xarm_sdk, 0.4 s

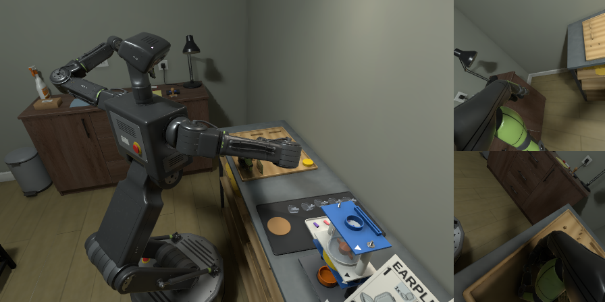R 425 -128 2, 0 1 -100, 21 98 1, 8, tips 17 26 106, 19 55 108, 7 44 74, -10 40 66, -22 39 59. L 313 484 384, 0 0 -100, -100 0 0, 96, tips 15 12 123, 21 -106 124, 4 -106 125, -13 -107 122, -28 -104 102. Base. Camera -416 -793 815, 61 57 -55, 67 -74 -3
right.set_servo_cartesian([425.5, -127.7, 2.3, 179.2, 0.0, 167.8])
right.set_gripper_position(70)
right.move_thumb(16.7, 26.4, 106.3)
right.move_index(18.7, 54.8, 108.3)
right.move_middle(6.6, 43.8, 73.6)
right.move_ring(-10.1, 40.2, 65.7)
right.move_little(-21.8, 39.5, 59.4)
left.set_servo_cartesian([313.1, 484.3, 384.3, 180.0, -0.1, -90.0])
left.set_gripper_position(850)
left.move_thumb(15.0, 12.0, 123.1)
left.move_index(21.1, -105.7, 124.2)
left.move_middle(4.0, -106.2, 125.3)
left.move_ring(-12.5, -106.9, 121.5)
left.move_little(-28.1, -104.4, 102.2)
base.move(0.0, 0.0, 0.0)

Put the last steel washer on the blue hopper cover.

right.set_servo_cartesian([424.7, -129.2, 0.6, 179.4, 0.0, 167.8])
right.set_gripper_position(0)
right.move_thumb(17.7, 30.4, 105.3)
right.move_index(19.7, 51.6, 106.2)
right.move_middle(6.6, 43.8, 70.6)
right.move_ring(-10.1, 40.2, 62.7)
right.move_little(-20.7, 39.5, 56.1)
left.set_servo_cartesian([313.4, 483.6, 384.5, 180.0, 0.0, -90.0])
